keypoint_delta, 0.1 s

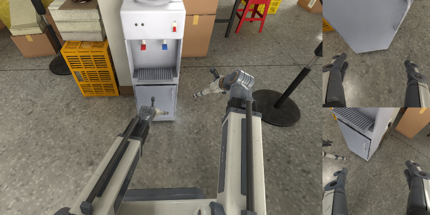R 228 572 606, -21 73 65, 80 -25 54, 126, tips 0 -75 146, 12 74 147, -12 74 147. L -37 809 638, 12 76 64, 98 0 -18, 126, tips 0 75 146, 12 -74 147, -12 -74 146. Camera 1179, 0 77 64, 100 0 0

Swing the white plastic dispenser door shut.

done
